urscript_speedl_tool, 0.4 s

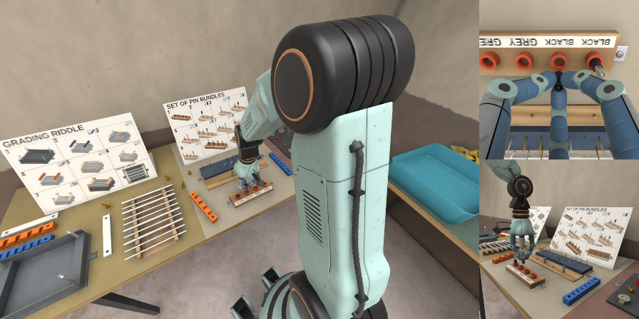R 26 571 426, 0 100 1, -100 0 4, 6, tips 0 -12 146, 9 5 147, -10 5 146. Base. Camera 638, 0 71 71, 100 0 0

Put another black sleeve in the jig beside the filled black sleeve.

speedl(in_tool([0.021, -0.009, 0.012, 0.04, 0.02, 0.00]), a=5)
rq_move(255)
set_thumb([0.000, 0.000, 0.000])
set_index([0.000, 0.000, 0.000])
set_middle([0.000, 0.000, 0.000])
set_base([0.000, 0.000, 0.000])
